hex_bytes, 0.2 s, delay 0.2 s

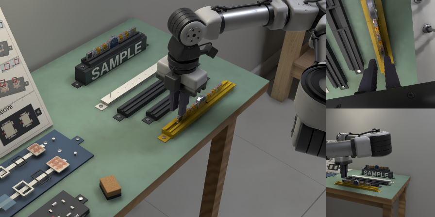R 89 811 1010, 0 100 1, 78 0 -62, 14. Camera 1688, 4 63 78, 100 -7 0

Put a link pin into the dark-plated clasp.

77F5DD7FC800800800DEC
